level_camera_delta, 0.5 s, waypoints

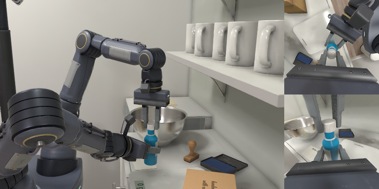R 35 402 905, 67 34 66, 70 0 -71, 44. L 34 318 903, 1 100 0, -94 0 35, 29. Camera 526, 0 23 97, 100 -1 0

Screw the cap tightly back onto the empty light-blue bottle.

R500500500500500500495 L499502501500499499494
